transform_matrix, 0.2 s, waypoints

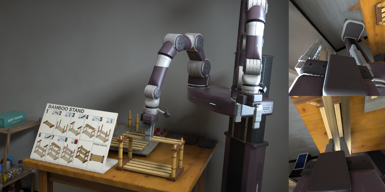R 426 -43 168, 2 -2 -100, -74 -68 0, 23. L 194 354 332, 1 1 -100, 1 -100 -1, 94. Base. Camera 1201 1410 695, -44 -87 -19, -89 44 5
right matrix: 0.677 -0.736 0.020 0.426 -0.736 -0.677 -0.015 -0.043 0.025 -0.004 -1.000 0.168; gripper: 0.023
left matrix: 1.000 0.008 0.005 0.194 0.008 -1.000 0.006 0.354 0.006 -0.006 -1.000 0.332; gripper: 0.094
base: 0.000 0.000 0.000

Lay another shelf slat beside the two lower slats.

right matrix: 0.676 -0.736 0.014 0.426 -0.736 -0.677 -0.014 -0.043 0.020 0.000 -1.000 0.188
left matrix: 1.000 0.000 0.000 0.193 0.000 -1.000 -0.001 0.354 0.000 0.001 -1.000 0.332
